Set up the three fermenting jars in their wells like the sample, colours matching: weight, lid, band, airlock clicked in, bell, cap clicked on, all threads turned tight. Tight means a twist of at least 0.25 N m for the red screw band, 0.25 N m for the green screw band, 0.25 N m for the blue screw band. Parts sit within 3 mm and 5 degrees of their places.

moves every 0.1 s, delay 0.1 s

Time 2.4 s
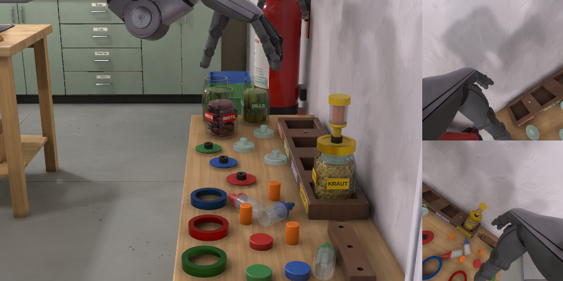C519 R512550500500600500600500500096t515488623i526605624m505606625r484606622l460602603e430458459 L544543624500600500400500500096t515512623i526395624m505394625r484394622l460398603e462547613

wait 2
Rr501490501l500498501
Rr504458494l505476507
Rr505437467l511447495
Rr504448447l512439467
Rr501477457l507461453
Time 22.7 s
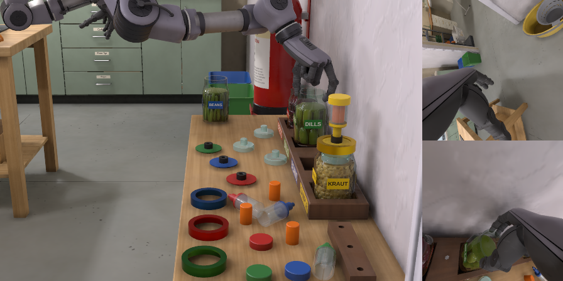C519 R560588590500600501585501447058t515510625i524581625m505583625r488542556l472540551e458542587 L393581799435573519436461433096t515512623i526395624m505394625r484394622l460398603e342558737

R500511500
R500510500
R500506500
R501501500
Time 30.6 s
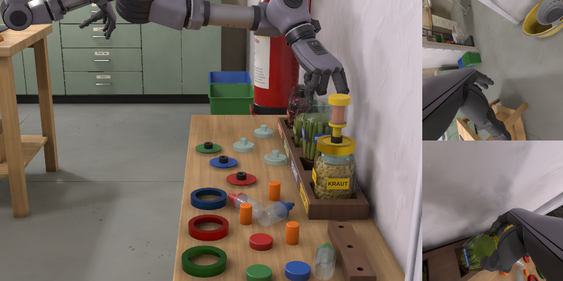C519 R560584553500600500562500422057t515511624i524582625m505584626r488542556l472539551e462530574 L392581799435573519436461433096t515512623i526395624m505394625r484394622l460398603e342558737

hold
R503502500500499500500
R504507501499498501500
R503511502
R501511501
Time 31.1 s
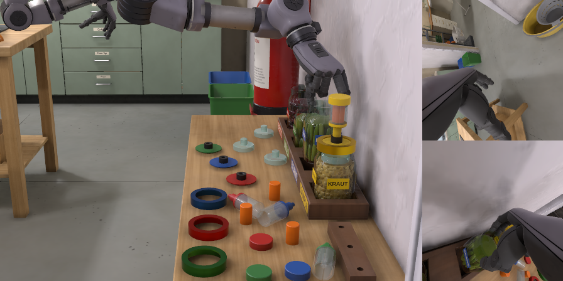C519 R561586554499600500563500423057t515511624i524582625m505584626r488542556l472539551e463531576 L393581799435573519436461433096t515512623i526395624m505394625r484394622l460398603e342558737

R501511499
R501511499
R500512500
R500511500
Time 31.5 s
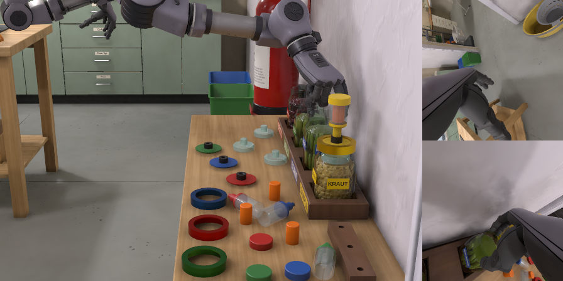C519 R561591554499600499564500423057t515511624i524582625m505584626r488542556l472539551e464533579 L393581799435573519436461433096t515512623i526395624m505394625r484394622l460398603e342558737

R501505500
hold
hold
hold
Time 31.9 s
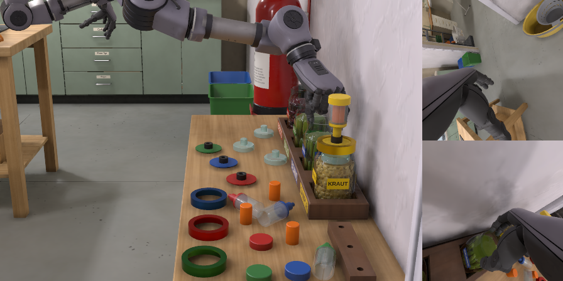C519 R561594554499600499564500423057t515511624i524582625m505584626r488542556l472539551e464535581 L393581799435573519436461433096t515512623i526395624m505394625r484394622l460398603e342558737

R500500499t501519498i499490499m500490498
Rt500499500i500499500m500499500
Ri500501500m500501500
Ri500501500
Rt500501500i500501500m500501500
R500498500t500500499i500501500m500501500
R500491500t500496500i500505500m500505500
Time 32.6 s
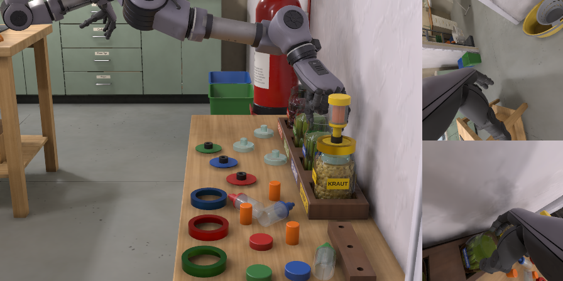C519 R561594554499600499564500423062t515508624i524584625m505585626r488542556l472539551e464535582 L393581799435573519436461433096t515512623i526395624m505394625r484394622l460398603e342558737

R500484500t500492500i501509500m500508500r500499505l500499504
R500483500t500492500i501509500m500509500r500498506l500498506
R500487500t500496500i500504500m500504500r500498506l500499507
R500493500r500499505
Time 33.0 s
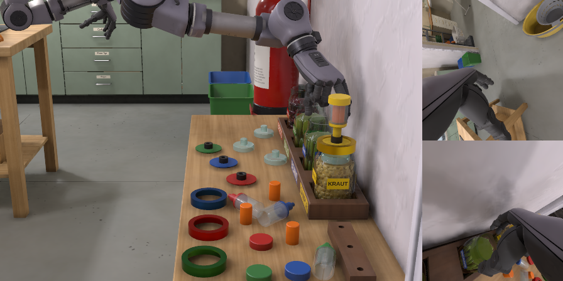C519 R561589554499600499564500423076t515501624i525592626m505593626r489541560l473538554e463533578 L393581799435574519436461433096t515512623i526395624m505394625r484394622l460398603e342558737

Rt500501500i500499500m500498500r500500504l500500503
hold
hold
R491494513498503499500t500503500i500499500r500500501
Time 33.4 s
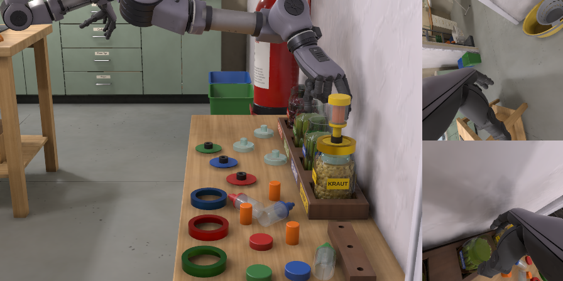C519 R561588554499600499564500423077t515501624i525593626m505593626r489540565l473538559e463532577 L393581799435573519436461433096t515512623i526395624m505394625r484394622l460398603e342558737

R480491527495506498500t500506500i500496500m500496500
R469498539493510498500t500509500i499492500m500492500
R463509544494512497500t500510500i499490500m500490500
R463528541498513497500t500511500i499489500m500489500
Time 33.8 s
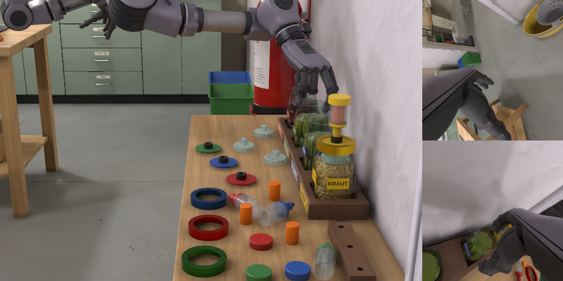C519 R554585563501600493557494418068t515506624i524589626m505589626r489540566l473538559e457536576 L393582799435573519436461433096t515512623i526395624m505394625r484394622l460398603e342558737

R468544531501513498500t500511500i499489500m500489500
R478550520502512500500t501500500i500499500m500499499
R485547512502510500500t501508499i500496499m500495498r500500499l500500499
R491537506502507500500t500499500i500498500m500498500r500500499l500500501
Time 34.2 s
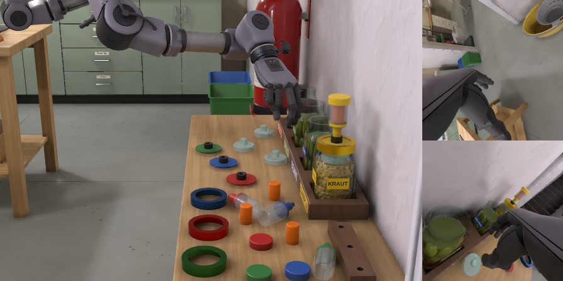C519 R541601576503600492541491409045t515517624i523577626m505577626r489540566l473538559e448548588 L393581799435573519436461433096t515512623i526395624m505394625r484394622l460398603e342558737

R495524502501504500500t500503500i500495500m500496500r500501500l500500501
R498512501501503500500t499499500i500499500m500499500r500500501l500500501
Rt501515498i500494499m500494499r500500499l500500498
R500500500500500500500t499500500i500499500m500499500r500499500l500500499
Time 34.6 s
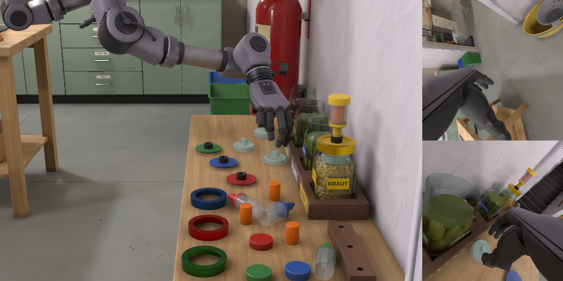C519 R538612578502600493534493406040t515519624i523574625m505575625r489540566l473538560e448551594 L393581799435573519436461433096t515512623i526395624m505394625r484394622l460398603e342558737

Rt500501500
Rt499495501m500501501r500500501l500500501
hold
R500502499t500500501i500498500
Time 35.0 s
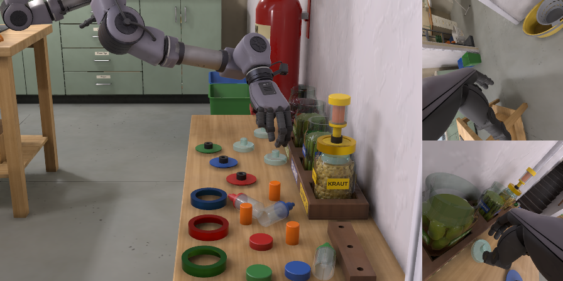C519 R538612578502600493534493406036t515522624i523572625m505573625r489540566l473538559e448551594 L393581799435573519436461433096t515512623i526395624m505394625r484394622l460398603e342558737

R500510499t500504500i500495500m500496500
R500518500t500508500i499492500m500492500
R500518501t500510500i499490500m500490500
R500511500t500510500i500495500m500489500
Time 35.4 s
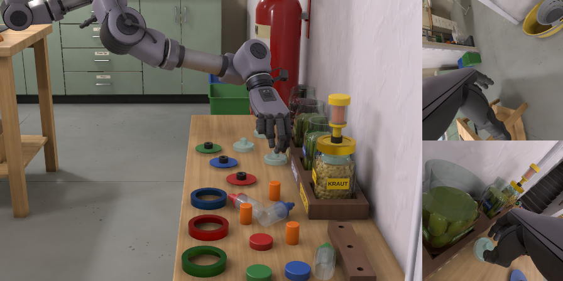C519 R538617578502600494534493406025t515526624i522566625m505567625r489540566l473538560e449552596 L393581799435573519436461433096t515512623i526395624m505394625r484394622l460398603e342558737

R500504499t500504500i499495500m500495500
Rt500504500i500496500m500496500
Rt501510496i500494498m500495497r500500499l500500499
Rt503522492i499490496m500490495r500500497l500500497
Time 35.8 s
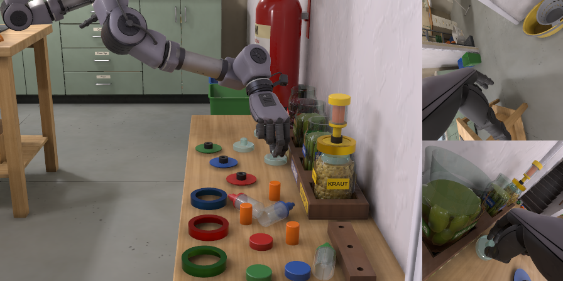C519 R538619577502600493534493406013t515533625i522560626m505560626r489540566l473538560e449552598 L393581799435573519436461433096t515512623i526395624m505394625r484394622l460398603e342558737

Rt503526489i499488495m500488494
Rr500500497
Ri499488495m500488494r500500497l500500498
R501498500r500500497l500500498
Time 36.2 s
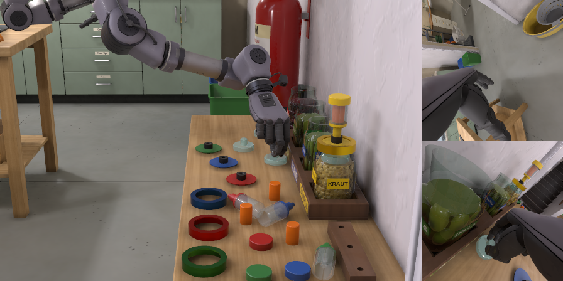C519 R538619578502600493534493406009t515535624i522559625m505560625r489540563l473538557e449552598 L393581799435573519436461433096t515512623i526395624m505394625r484394622l460398603e342558737

R501489500t502523490r500500497l500500498
R500477500t502522491i499489496m500489495r500500497l500500498
R499460502500501500500t502521491l500501498
R498447504500502500500t502522491r500501497l500501498
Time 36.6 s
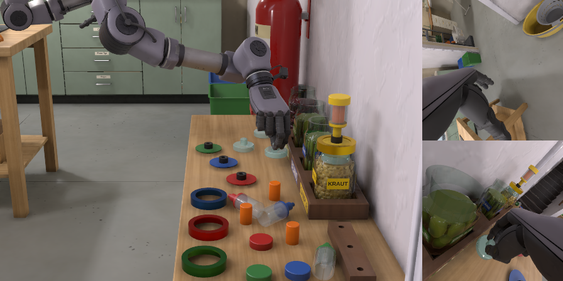C519 R538613578502600493534493406009t515535624i522559625m505560625r489540559l473538554e448551596 L393581799435573519436461433096t515512623i526395624m505394625r484394622l460398603e342558737

R501440508500502500500t503523490i499488496m500488494l500501498
R506439511500502501500
R521446515500501501500r500501499l500501499
R535456517500500500500t502522491r500502499l500501499
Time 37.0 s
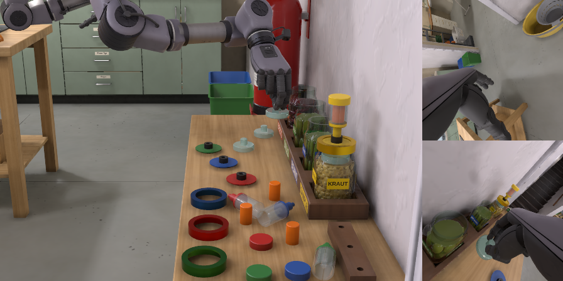C519 R539591581503600493532493405009t515535623i522559625m505560625r488541557l473539552e449547588 L393581799435573519436461433096t515512623i526395624m505394625r484394622l460398603e342558737

R543476518500499500500
R541497517500498500500t502521492i499489496m500489495l500501499
R532508514500498500500
R522509510t502519492i499490496
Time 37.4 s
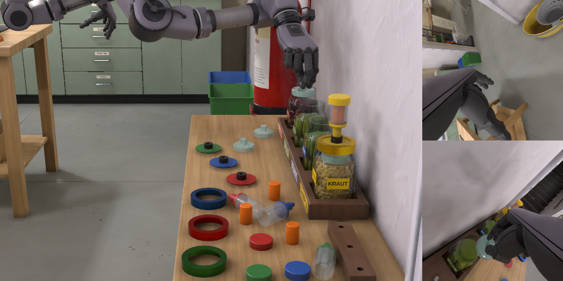C519 R556581589502600494533493406009t515535624i522559625m505560625r488543556l472540551e464545601 L393581799435573519436461433096t515512623i526395624m505394625r484394622l460398603e342558737

R510506504m500490495
R503503501
Rt502521492m500489495
Rt502523491i499489496
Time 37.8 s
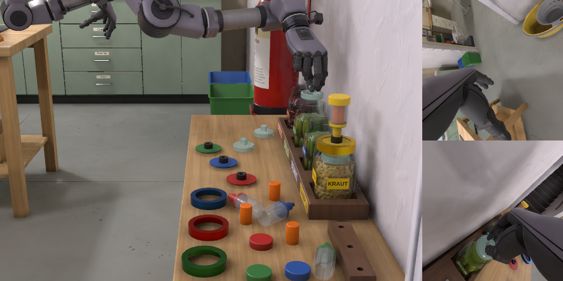C519 R560583590502600494534493406009t515535623i522559625m505559625r488543556l472540551e469544607 L393581799435573519436461433096t515512623i526395624m505394625r484394622l460398603e342558737

Rt502524490m500488494
hold
R500502500499500500500
R500505501498500499500
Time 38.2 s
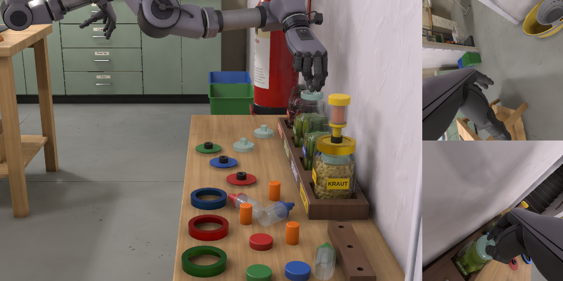C519 R560583590503600493534493406009t515535623i522559625m505559625r488543556l472540551e469544607 L393581799435573519436461433096t515512623i526395624m505394625r484394622l460398603e342558737

R500509502497500499500
R500512501
R500513500
R500513500
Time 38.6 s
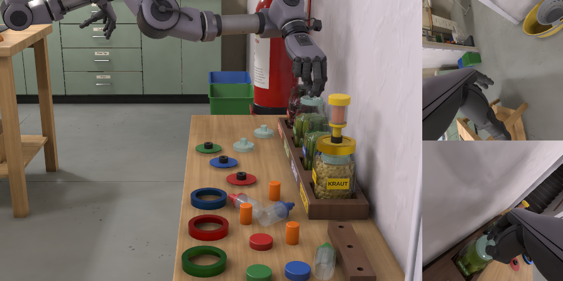C519 R560587590503599490534490406009t514535623i522559625m505559625r488543556l472540551e468545609 L393581799435573519436461433096t515512623i526395624m505394625r484394622l460398603e342558737

R499513501498500499500
R499514502494500498500
R499511502494500498500
R500505502
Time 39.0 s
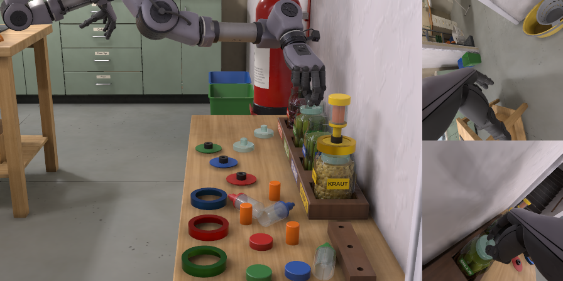C519 R560593591505599485533485407009t514535623i522559625m505559625r488543556l472540551e468546612 L393581799435573519436461433096t515512623i526395624m505394625r484394622l460398603e342558737

R501500500499500499500
R500500501
hold
Rt502512496i500494498m500494497
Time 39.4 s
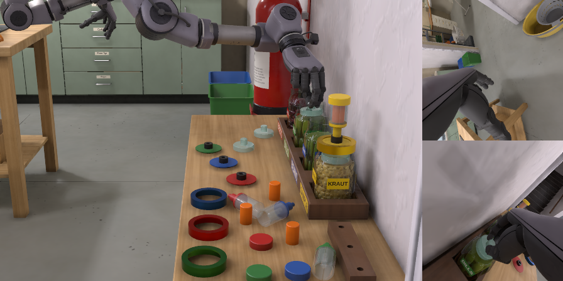C519 R560593591506598484533483407009t514535623i522559625m505560625r488543556l472540551e467546613 L393581799435573519436461433096t515512623i526395624m505394625r484394622l460398603e342558737

R500501500t500499500i500499500m500499500
Ri500501500m500501500
R500500500t500499500
Rt500499500i500501500
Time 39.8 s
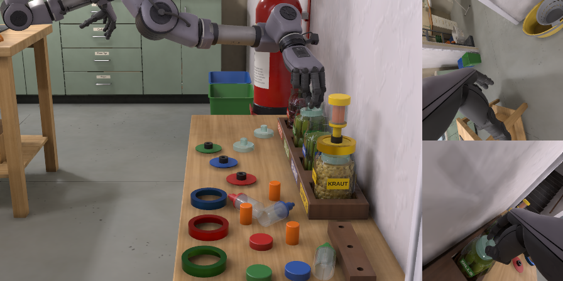C519 R560593590506599484533483407012t514534623i522561625m505561625r488543556l472540551e467546613 L393581799435574519436461433096t515512623i526395624m505394625r484394622l460398603e342558737

Rt500498500m500500499
R500494501t500494500i500504499m500504499
R499483501t500488501i501510500m500509500r500498505l500499504
R492477511499501499500t500484501i501512500m500511500r500497506
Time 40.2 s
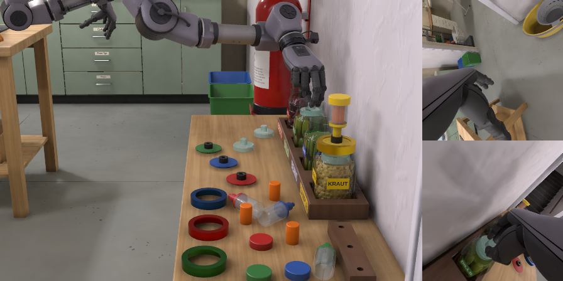C519 R560592591506599484533483407017t515532623i522563625m505564625r488543556l472540551e467546613 L393581799435573519436461433096t515512623i526395624m505394625r484394622l460398603e342558737

R479480527497502499500i501507501m500507501r500498508l500499504
R467495543498502499500t500496500i500502500l500499504
R464514547500502500500t500501500r500500504l500499504
R464529546503501501500m500499500l500499504
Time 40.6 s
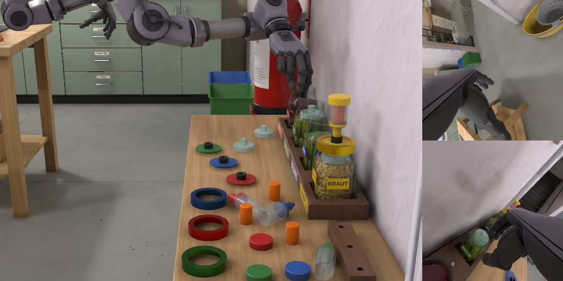C519 R551586603508598482531480407039t515519624i523573625m505573626r489540564l473539556e461550615 L393581799435573519436461433096t515512623i526395624m505394625r484394622l460398603e342558737

R468539543505500502500
R474543538506500503500l500499501
R481543535506499503500
R489534526505498502500
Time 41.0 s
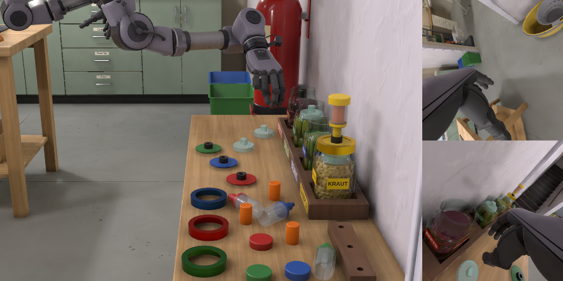C519 R538602621504599488531488406037t515521624i523572625m505572626r489540566l473538559e450557626 L393581799435573519436461433096t515512623i526395624m505394625r484394622l460398603e342558737

R493526517504497502500
R497516509503498501500
R499506502
R500501500
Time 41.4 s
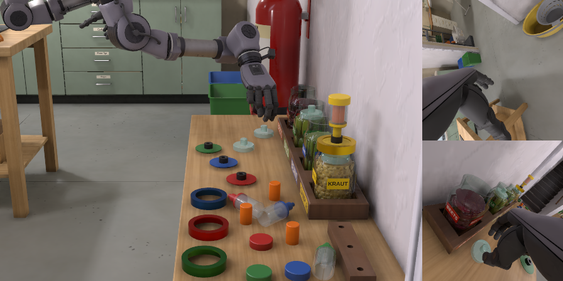C519 R536612627503600493534493406037t515521624i523572625m505572625r489540566l473537559e447558631 L393581799435573519436461433096t515512623i526395624m505394625r484394622l460398603e342558737

hold
hold
R501510499t500503500i500497500m500496500
R500520499t500506500i499494500m500493500
R500519499t500509500i499491500m500490500
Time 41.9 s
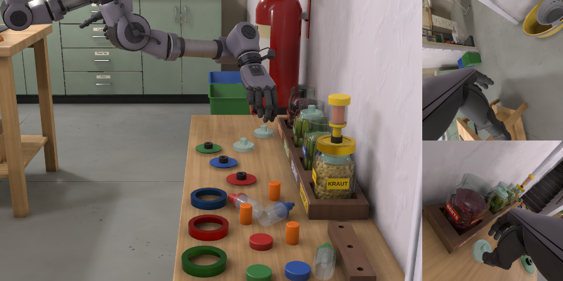C519 R536612627503600493534493406036t515521624i523572625m505572625r489540566l473537559e447557631 L393581799435573519436461433096t515512623i526395624m505394625r484394622l460398603e342558737

R500511500t500511500i499489500
R500504500t500509500i500495500m500494500
Rt500503500i500495500m500496500
Rt500499500i500499500m500499500
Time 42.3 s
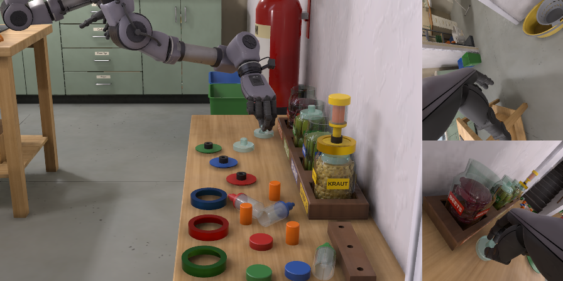C519 R536619627503600493534493406014t515532624i522561625m505562626r489540566l473537559e448557632 L393581799435573519436461433096t515512623i526395624m505394625r484394622l460398603e342558737

R500501500t502516494i499491497m500491495r500500499l500500499
Rt504533485i499484493m500484491r500500497l500500497
Rt505537481i499482492m500482490
Rt504529487i499486494m500486493r500500497
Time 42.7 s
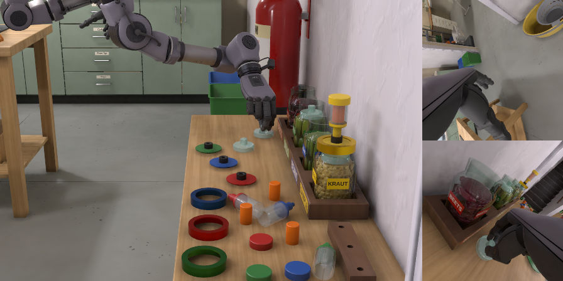C519 R536619627503600493534493406009t515535623i521558625m505559625r489540564l473537558e448557632 L393581799435573519436461433096t515512623i526395624m505394625r484394622l460398603e342558737

R500498500t503523491i499488496m500488495r500500497l500500498
R500489500t503522491i499489496l500500498
R501477500t502520492i499490496m500489495r500500497l500500498
R502461500500501500500t502517494i499491497m500490496r500501497l500501498
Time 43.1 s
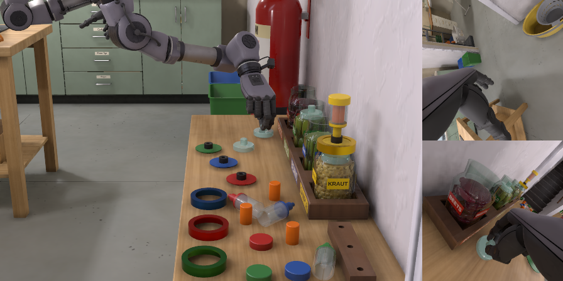C519 R536619627503600493534493406009t515535623i521558625m505560625r489540561l473537556e448557632 L393581799435573519436461433096t515512623i526395624m505394625r484394622l460398603e342558737

R503447501m500491496l500501498
R506440501500502501500t502518493m500490495r500501498l500501498
R512437501t502520492i499490496r500501498l500501498
R524445501500501500500m500489495
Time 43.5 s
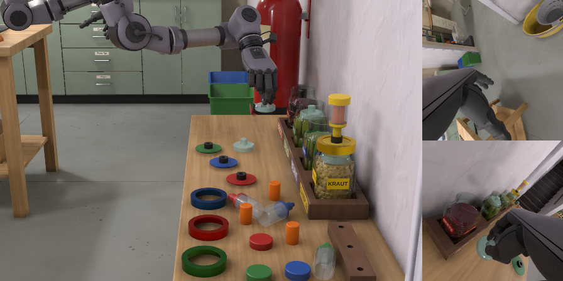C519 R537598627503600494533493406009t515535623i521558625m505560625r488541558l473538553e449557630 L392581799435573519436461433096t515512623i526395624m505394625r484394622l460398603e342558737

R537455500r500501499l500501499
R544477498500499500500t502521492i499489496l500501499
R545496497
R534508497500499500500r500501500
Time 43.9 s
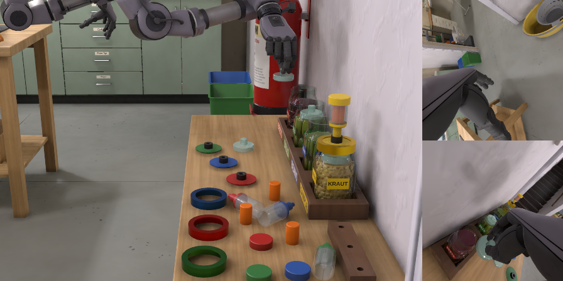C519 R548580627503600494532493405009t515535623i521558625m505560625r488542556l472539551e463550633 L393581799435573519436461433096t515512623i526395624m505394625r484394622l460398603e342558737

R522510499499499500500
R511507500t502520492
hold
hold
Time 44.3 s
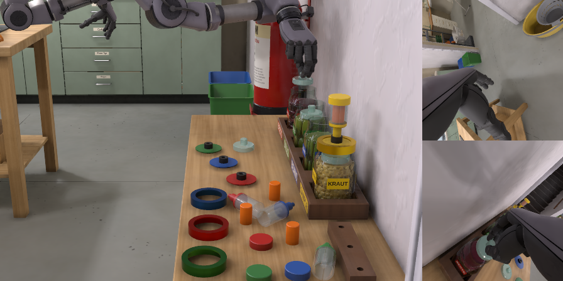C519 R561583626502600493534493406009t515535623i521558625m505560625r488543556l472540551e471544635 L393581799435573519436461433096t515512623i526395624m505394625r484394622l460398603e342558737

hold
hold
hold
R500503500
R501507501
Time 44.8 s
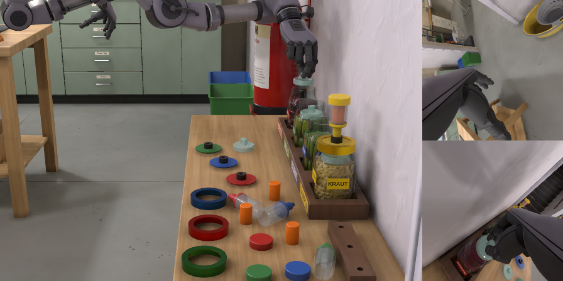C519 R561583626502600493534493406009t515535623i521558625m505560625r488543556l472540551e471544635 L393581799435573519436461433096t515512623i526395624m505394625r484394622l460398603e342558737

R501511501499500500500
R501512500
R500513500
R500513500499500499500
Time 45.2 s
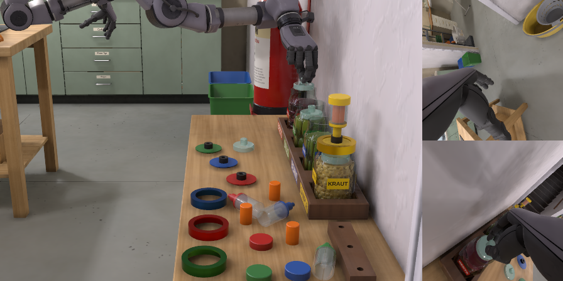C519 R561587626502600492534492406009t515535623i521558625m505560625r488543556l472540551e471544636 L393581799435573519436461433096t515512623i526395624m505394625r484394622l460398603e342558737

R499513502495500498500
R499512503492500497500
R499508503494500497500
hold
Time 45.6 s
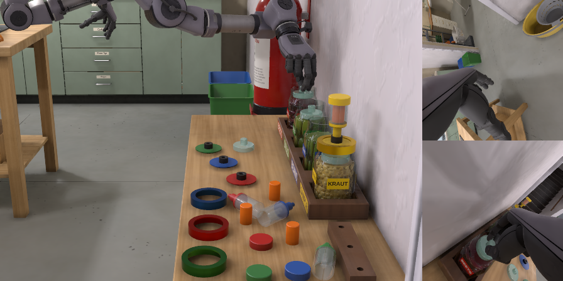C519 R561593627505599486533485407009t515535623i521558625m505560625r488543556l472540551e470544638 L393581799435573519436461433096t515512623i526395624m505394625r484394622l460398603e342558737

hold
Rt502519493i499490496
hold
hold
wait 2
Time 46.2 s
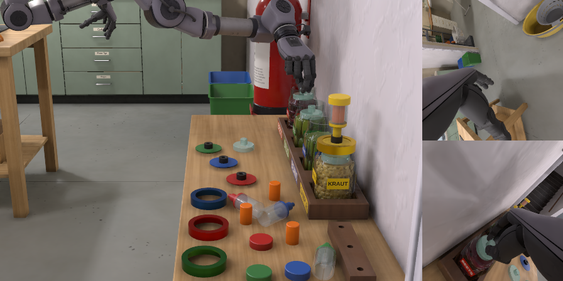C519 R561593627506599484533483407009t515535623i521558625m505560625r488543556l472540551e470544639 L393581799435573519436461433096t515512623i526395624m505394625r484394622l460398603e342558737

hold
R499501500t501510497i500495498m500494498
Rt500501500i500499500m500499500
Rt500499500i500501500m500501500
R500500501
Rt500499499i500501499m500501499
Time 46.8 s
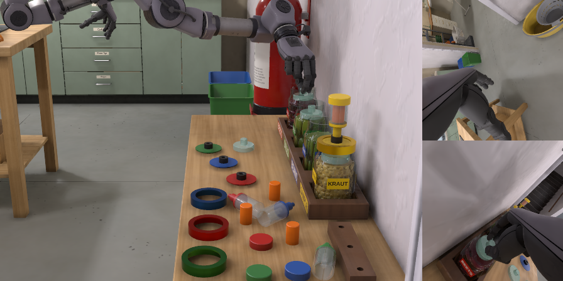C519 R561593627506599484533483407011t515534624i522560625m505561626r488543556l472540551e470545639 L393581799435574519436461433096t515512623i526395624m505394625r484394622l460398603e342558737

R500498501t500498500
R499488501t500493500i500505500m500504499
R496477499500500501500t500488501i501510501m500509500r500498504l500499504
R479478488502500501500t500487501i501511501m500511500r500499505
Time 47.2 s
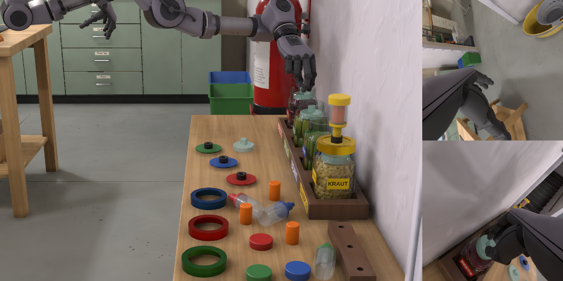C519 R561592627506599484533483407015t515532623i522562625m505563625r488543556l472540551e470545639 L393581799435573519436461433096t515512623i526395624m505394625r484394622l460398603e342558737

R460489476504500502500t500493500m500507500r500499505l500499504
R447510468504500503500t500497500i500503500m500502500r500499505l500499505
R449526466r500499504
R452537465502500501500r500499504l500499504
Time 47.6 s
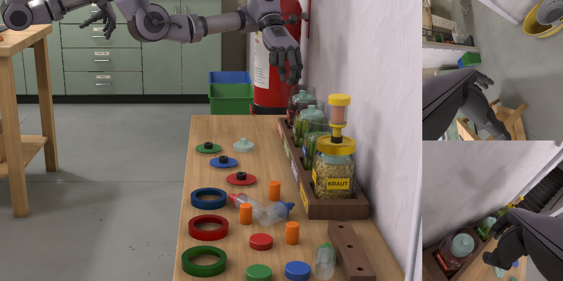C519 R547587619504599488534488407037t515521624i523573626m505573625r488542562l473539556e458553627 L393582799435573519436461433096t515512623i526395624m505394625r484394622l460398603e342558737

R455540466502500501500
R460539468502500501500
R466535474502500501500
R475529481
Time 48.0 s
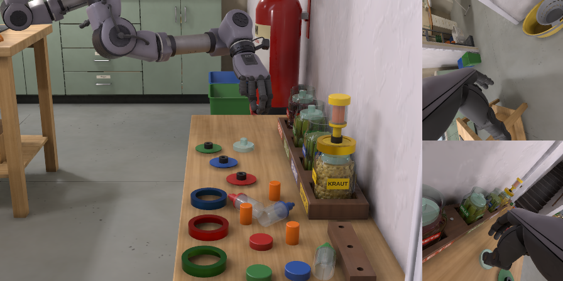C519 R528603605503600491534491406037t515521624i523573626m505572625r489541566l473538560e439559610 L393581799435574519436461433096t515512623i526395624m505394625r484394622l460398603e342558737

R485520489501500500500
R494511495501500500500
hold
hold
